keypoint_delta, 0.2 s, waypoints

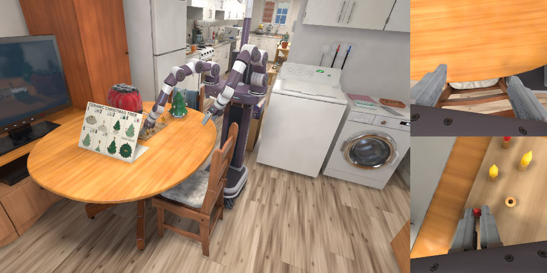R -411 785 1367, -56 82 -5, -11 -1 99, 12. L 59 584 1210, -40 90 20, 60 9 79, 94. Base. Camera 822, 3 50 87, 100 -6 0

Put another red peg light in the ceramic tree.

R500499500500501512502501488 L500500500 B500500500
